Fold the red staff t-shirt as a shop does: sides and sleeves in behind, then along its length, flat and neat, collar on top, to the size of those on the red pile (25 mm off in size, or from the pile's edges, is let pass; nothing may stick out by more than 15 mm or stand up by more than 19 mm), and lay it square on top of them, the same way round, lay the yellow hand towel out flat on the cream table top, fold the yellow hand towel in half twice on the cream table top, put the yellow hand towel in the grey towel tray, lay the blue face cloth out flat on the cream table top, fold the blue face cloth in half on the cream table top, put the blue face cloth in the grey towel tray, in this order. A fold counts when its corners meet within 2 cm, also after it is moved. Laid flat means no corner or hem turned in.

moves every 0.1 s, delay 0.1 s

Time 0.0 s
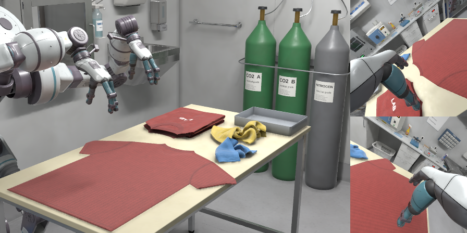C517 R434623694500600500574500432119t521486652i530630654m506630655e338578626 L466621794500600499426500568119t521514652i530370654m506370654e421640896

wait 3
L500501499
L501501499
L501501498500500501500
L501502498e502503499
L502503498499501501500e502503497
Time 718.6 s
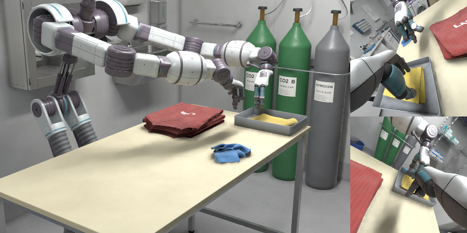C517 R572660817512598513568483571000t581608604i525565655m508554593e447593748 L608666853499600494525506597062t522483654i530401655m506400655e526612941

Rt459450496 L493504506500509501500
Rt457448495 L495505504500506501500
Rt457448495 L497505502500504501500
Rt459450496 L498506500
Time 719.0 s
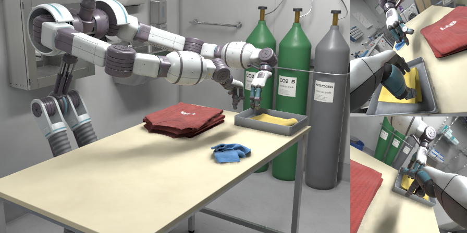C517 R572660817512598513568483571000t581608604i525565655m508554593e447593748 L605668856498600493536507593062t522483654i530401655m506400655e526613940

Rt459450496i495498498 L499506499
Rt459449495 L500507500
R499500499t457448495 L500508500
Rt457448495i495497498 L500508500
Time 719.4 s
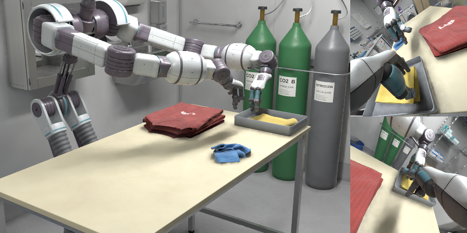C517 R572660817512598513568483571000t581608604i525565655m508554593e447593748 L605671856497600494537507593062t522483654i530401655m506400655e526614939

Rt459449496 L500507500
Rt459449496i495498498 L501505500
Rt459449495
Rt457448494 L500501500
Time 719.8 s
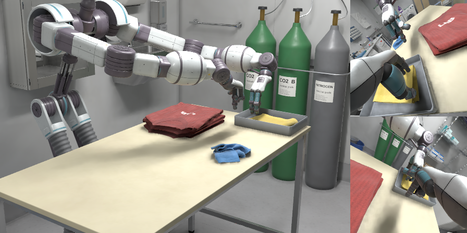C517 R572660816512598513568483571000t581608604i525565655m508554593e447593747 L605673855497600494537507593062t522483654i530401655m506400655e526615939

Rt459449495
Rt459449495
Rt459449495
Rt459450496i495497498 L500500501499500500500
Rt458448495 L499501504497500501500
Rt457448495 L498501506495500502500
Rt459450496 L497501506495500502500
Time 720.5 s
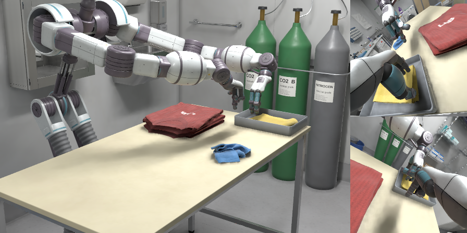C517 R572660816512598513568483571000t581608604i525565655m508554593e447593747 L605673856497600492537509592062t522483654i530401655m506400655e526615939

Rt459449495i495498498 L497501505494499502500
Rt459449495 L497502505494500502500
Rt459449495 L497502505494500502500e498503506
Rt457448494 L498502505495500502500e498501506
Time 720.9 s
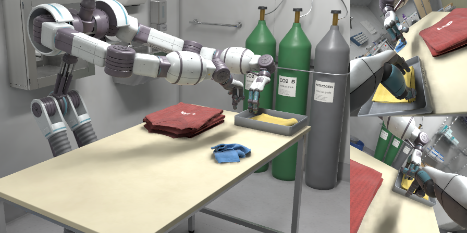C517 R572660816512598513568483571000t581608604i525565655m508554593e447594747 L603674858494598483536518591062t522483654i530401655m506400655e524618942

Rt457448494 L498504505496500502500
Rt459450496i495497498 L499505502
Rt459450496 L500505500
Rt459450496 L500506500
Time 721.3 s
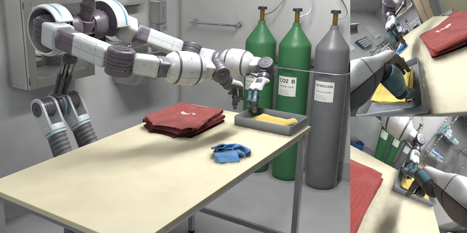C517 R572660816512598513568483571000t581608604i525565655m508554593e447594747 L602676859492597477536524590062t522483654i530401655m506400655e523619944

Rt457448495 L500506500
Rt457448495 L500506500
Rt459449496i495498498 L500505500
Rt459449495i496498498 L500505499
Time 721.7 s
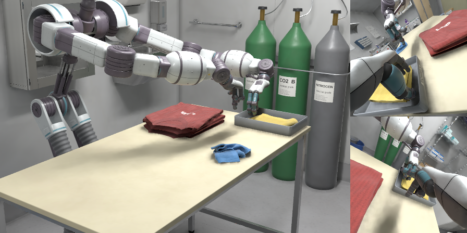C517 R572660816512598513568483571000t581608604i525565655m508554593e447594747 L602678860492597477536524590062t522483654i530401655m506400655e523620943

Rt459449495 L500505499
Rt457447494 L500506500
Rt457447494 L500505500
Rt459449495i495498498 L500503500
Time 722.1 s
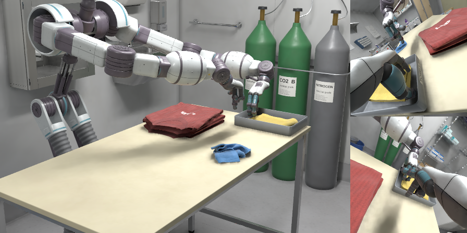C517 R572660816512598513568483571000t581608604i525565655m508554593e447594747 L602680859491597477536524590062t522483654i530401655m506400655e523620942

Rt459449495 L501501500
Rt459449496 L502500499
Rt459450496 L502500498
Rt457448494 L502500498
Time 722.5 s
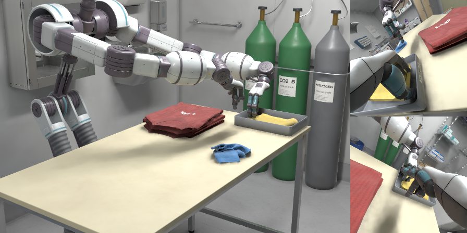C517 R572660816512598513568483571000t581608604i525565655m508554593e447594747 L603681859492597477536524590062t522483654i530401655m506400655e523621941

Rt459449496i495497498 L503500498
Rt459450496 L503500498
Rt459450496 L503500498
Rt459450496 L503500498
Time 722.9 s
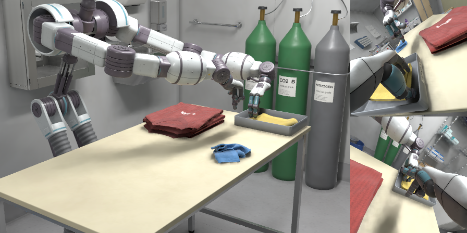C517 R572660816512598513568483571000t581608604i525565655m508554593e447594747 L604681858492597477536524590062t522483654i530401655m506400655e524621939

Rt457448494i495498498 L503500498
Rt457447494i496498498 L502501498
Rt458449495i496499498 L502500498
Rt458448494 L502500499
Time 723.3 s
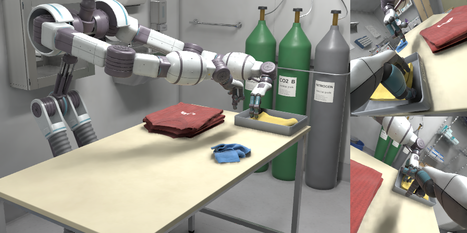C517 R572660816512598513568483571000t581608604i525565655m508554593e447594747 L605681857491597477536524590062t522483654i530401655m506400655e524620937

Rt459449495i496498498
Rt457447494
Rt457447494
Rt459449495
Rt459449496
Rt459449495
Rt461452497i495498498
Rt461451507i494507500m500500504
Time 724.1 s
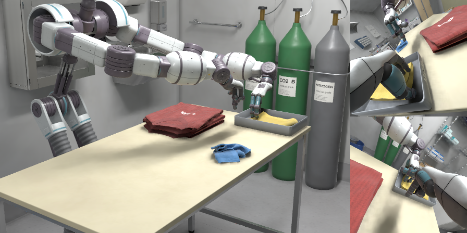C517 R572660816512598513568483571000t581608603i525565655m508554593e447594747 L606681857492597477536524590062t522483654i530401655m506400655e524620937

Rt457440532i492527502m499504524
Rt458424543i495548500m498530550
Rt456404547i498550496m498558551
Rt449381550i501538495m499567532
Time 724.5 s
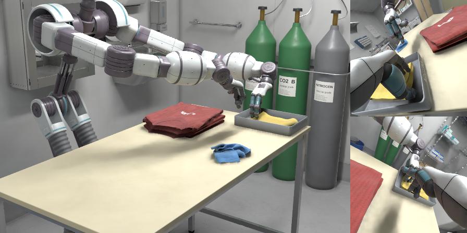C517 R572660816512598513568483571000t582610601i521599659m507570635e447594747 L606681857492597477536524590062t522483654i530401655m506400655e524620937

Rt451377548i501522495
Rt449373547i501513496
Rt450378546m500508499
Rt450375545
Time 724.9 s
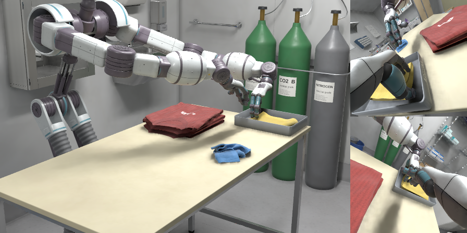C517 R572660816512598513568483571000t581608603i523625655m506627655e447594747 L606681857492597477536524590062t522483654i530401655m506400655e524620937

Rt449407549i501503499m500498499
R501500501500501500500t447431546i501500500m500493500 L501499499500497500500
Rt446430546i501498500m500490500 L502499499500495501500
R501499502t447429546i501497500m500489500 L502500500499494501500
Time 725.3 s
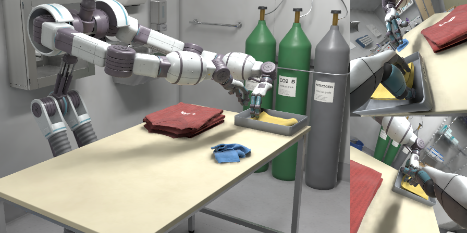C517 R572660817512598513569483571000t566614607i524620656m506623654e447593747 L606681857492597477532524592062t522483654i530401655m506400655e524621938

R502499502500501500500t460424542m500489501 L502500500499493500500
R503499503500502500500t470423541m501489501 L502500499499492500500
R504498503500502500500t472423543i505513497m501489500 L502499499499491500500
R504498504500502500500t473423544i505517496m501488499 L502500500499490500500
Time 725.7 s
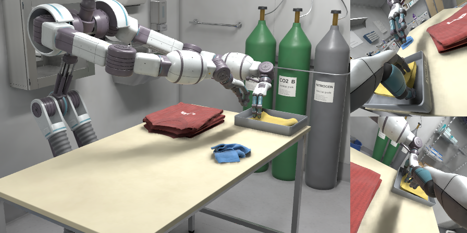C517 R574659818512598512570483569000t553615605i520614657m505609655e448592748 L607681856494597475521525594062t522483654i530401655m506400655e522622943

R504498505500502500500t474423545m501489500 L502500500499489500500
R505498506500503499500t474423545i505513497m501489500 L503500499499488500500e493499518
R506498505500503499500t474423545m501488500 L503500499499488500500
R506498505501503500500t475423546m500488500 L503499500498488500500
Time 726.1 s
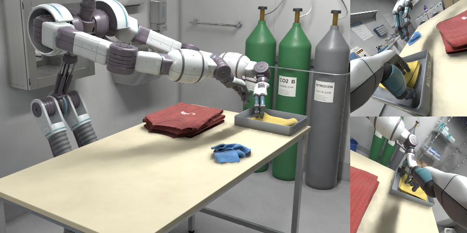C517 R576659820513598512572482567000t552615604i520620656m505598655e449591749 L609681856498597474506526596062t522483654i530401655m506400655e520622948

R506499506501503500500t475423546i505509498m500488500 L502501500498487500500
R507498506500503499500t475423546m500489500 L504499500499487499500
R507498506500503499500t476423546m500489500e506490505 L503499500499487499500
R507498506500504500500t476423546m501489499e506490506 L503499501498487499500
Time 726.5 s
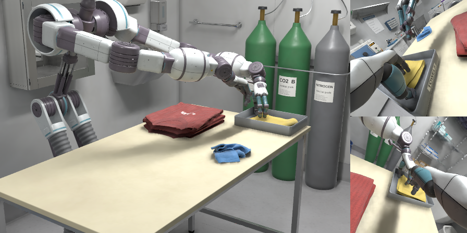C517 R578658822514598512575482563000t551615603i519622655m505583655e451590752 L610680856503596473488527595062t522483654i530401655m506400655e517622955

R507498507500504500500t477423546i505505499m501500499e506494506 L503500501498486499500
R507499507500503500500t477423547i505504500e505496506 L503500501499486500500
R507499505500503499500t476423547i506506499m500497500 L503500501499486500500
R508498505500503499500t477423548i506502500m500496501 L503499501499486499500
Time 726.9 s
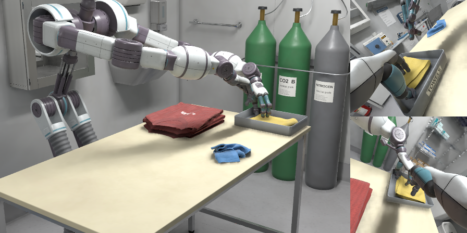C517 R581658825514598512579482559000t550615603i519623654m506580654e454587754 L612680856509596472468529590062t522483654i530401655m506400655e514621963

R507500506500503500500t477423548i506498501 L502500501499487499500
R508501506500503500500t477423547i506498501m501497500 L502500502499487499500e498487512
R510501505500503499500t476423547 L502500502499487499500
R512502506500504499500t476423547 L502499501499488499500
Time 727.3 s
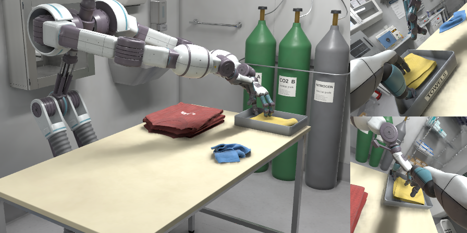C517 R585657827515598511581481555000t551615603i519618656m506574654e456586758 L613680857516595474451531582062t522483654i530401655m506400655e512617968

R514504506500504499500t476423548 L501501501499488499500
R516503506500504499500t477424548i506511498m500499500e509506515 L502500502499489499500
R517504506500504500500t477424548i506510498e508513517 L502499502499489499500
R518505505500504500500t477423547m500499500e507517519 L501500501499490499500
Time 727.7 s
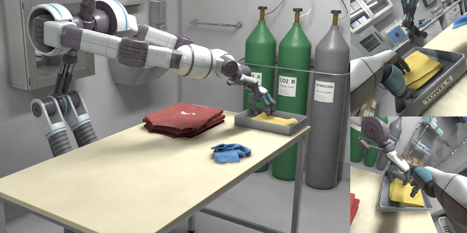C517 R592659830516598510585481550000t550615603i518622655m506573655e461589766 L614680858522595476437533570062t522483654i530401655m506400655e511614972

R518505505500504499500t477423548i506502500e507516520 L501500501500491499500
R517506505500505499500t477423548i506499501e508511520 L501499501500492499500
R517507505500504499500t477423548i506498501 L501500501500492500500
R516506504499503499500t477423547m500501500 L501500501500493500500
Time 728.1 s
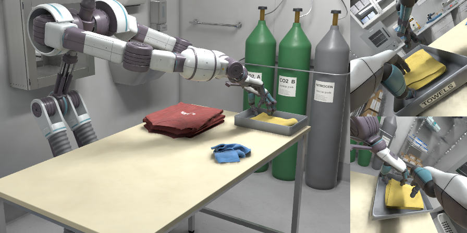C517 R599661832517598510587480545000t550615603i518620655m506572654e463594772 L615680858525594478429533563062t522483654i530401655m506400655e510617972

R515506503499503499500t477423547 L501500501500494499500
R513507503500503499500t477424548i506510498m500500499
R510508503500503499500t477424548m500499500 L500500500
R507507502t477424548
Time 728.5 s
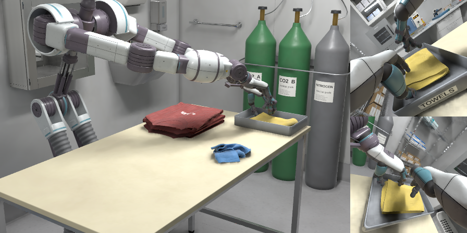C517 R605664834518598509589480541000t550615602i518621655m506573654e467596782 L615680859527594479426534557062t522483654i530401655m506400655e508620972

R504507501t477424548
R502508500t478424548
R501509500t478424548
R500511500t478424548
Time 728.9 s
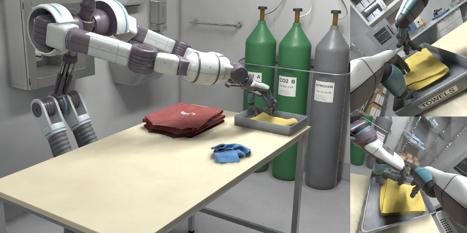C517 R607667834519598509589480540000t550615602i518623654m506572654e468598786 L615680859527594480426534558062t522483654i530401655m506400655e508620972

R500513500t477424548
R500513501t477424548
R500512500t478424548
R500511500t478423548
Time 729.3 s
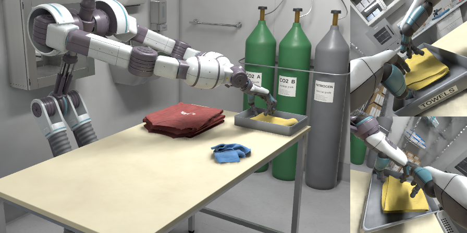C517 R607673834519598509589480540000t550615602i518623654m506572654e467602788 L615680859527594480426534558062t522483654i530401655m506400655e508620972

R500509500t477423548
R500507500t478423548
R500505499t478423548
Rt478423548
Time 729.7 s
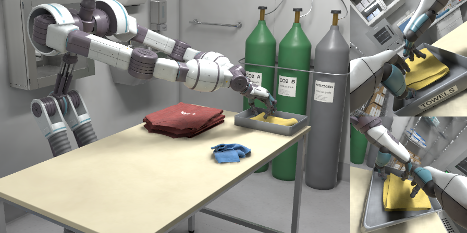C517 R607676834519598509589479540000t550615602i518623654m506572654e467604790 L615680859527594480426534558062t522483654i530401655m506400655e508620972

Rt478423548
Rt478423548
Rt478423548
Rt478423548
Rt478423548
Rt478423548
Rt478423548
Rt478423548
Rt478423548
Rt478423548
Rt478423548
Rt478423548
Rt478423548
Rt478423548
Rt478423548
R500502500t478423548
R500503500t478423548
R500504501t478423548
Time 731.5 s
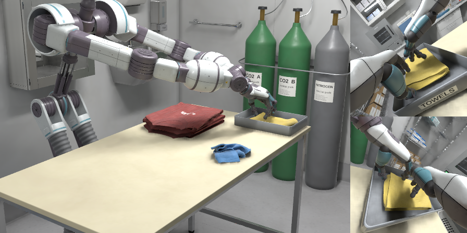C517 R607677834519598509589479540000t550615602i518623654m506572654e467605790 L615680859527594480426534558062t522483654i530401655m506400655e508620972

R500503500t478423548
R500503500t478423548
R500503500t478423548
R500503500t478423548
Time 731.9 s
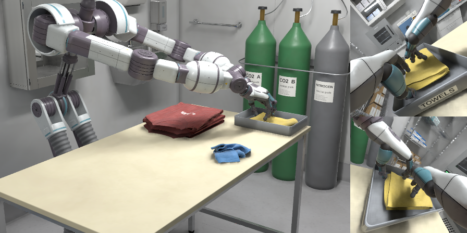C517 R607679834519598509589479540000t550615602i518623654m506572654e467606791 L615680859527594480426534558062t522483654i530401655m506400655e508620972

R500503500t478423548
R500503500t478423548
R500504500t478423548
R500504500t478423548
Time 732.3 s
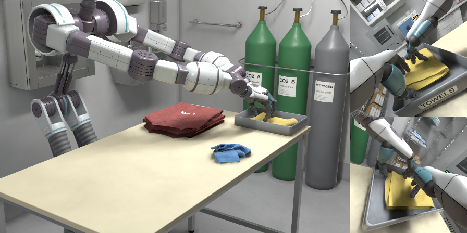C517 R607680834519598509589479540000t550615602i518623654m506572654e467607792 L615680859527594480426534558062t522483654i530401655m506400655e508620972

R500504500t477437548i507503500m500498499
R500503500t477438549i508498501m501496498
R500503500t477439549i508495502m501495498
R500504500t476439548
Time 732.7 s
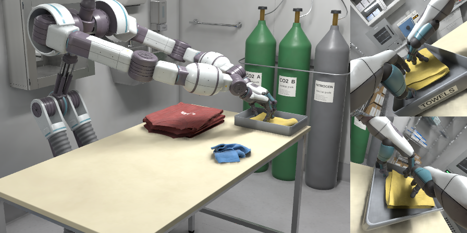C517 R607681834519598509589479540000t551615604i518622655m506570653e467607793 L615680859527594480426534558062t522483654i530401655m506400655e508620972

R500504499t475440548i509497502
Rt470429548i510508499m500506502
R500499500t470426547i510505500
Rt469426547i511498501
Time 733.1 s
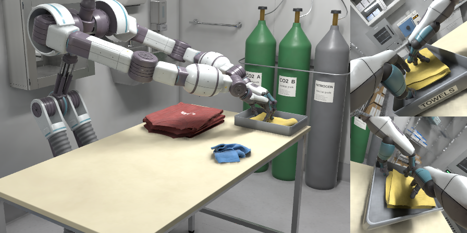C517 R607683834519598509589479540000t553616606i518622655m506568653e467608794 L615680859527594480426534558062t522483654i530401655m506400655e508620972

Rt469426546i511492501
Rt471426547i511492501m500501501
Rt471427548i511494500
Rt471427548i511495500
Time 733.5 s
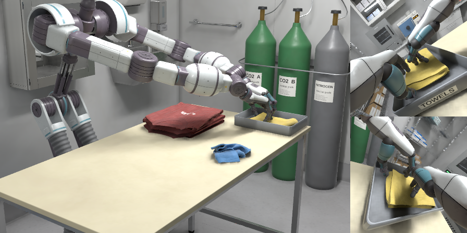C517 R607682834519598509589479540000t550616605i519613655m506572654e467608793 L615680859527594480426534558062t522483654i530401655m506400655e508620972

R500501500t471427548i510494500 Lt500499500i500501500m500501500
Rt471427547i510494500 L499500501t500496500i500504500m500504500
Rt471427548i509493501 L499500501499500500500t500492500i500508500m500508500
Rt471427548i509492501 L498500502t500490500i500510500m500510500
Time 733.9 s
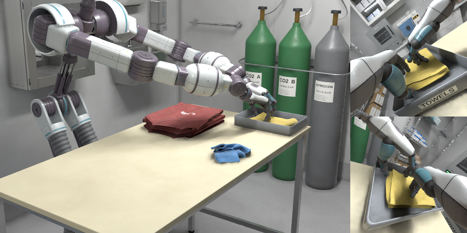C517 R607682834519598509589479540000t551616605i521602654m506572654e467608793 L615680859527594479426534558057t522481654i530403655m506403655e508620972

Rt471427548i509490501 L498501502499500499500t500489500i500511500m500511500
Rt471427548i509490501 L498500502t500491500i500505500m500505500
Rt470427548i509489501 L498500502t500496500i500505500m500505500
Rt470427548i508489501 L498500502t500500499i500502500m500501500
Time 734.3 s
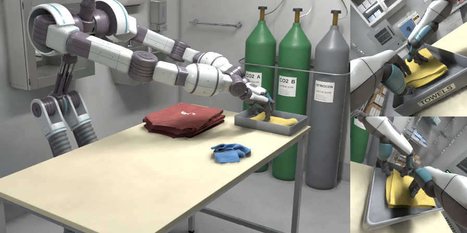C517 R607682834519598509589479540000t551616605i521597654m506572654e467608793 L614680860528593478426535557035t522470654i530414655m506414655e507620973

Rt470427548i508489501 L498501502500500499500t500495498i500505499m500503499
Rt470427548i508488500 L498501502499500499500t499500500i500501500m500501500
Rt470427548i508487500 L498501502t500496500i500503500m500502500
Rt470427548i508487500 L498500502t500492499i500505499m500503500
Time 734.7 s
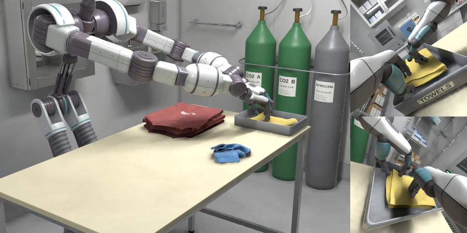C517 R607682834519598509589479540000t552616605i522594655m506572654e467608793 L613680861529593478426536557029t522466653i530418654m506416654e506620975

Rt470427548i508487500 L498500501500500499500t500501500i500499500m500501500
Rt469427548i508486500 L499500501m500499500
Rt469427548 Lt500505501
Rt469427548i507485500
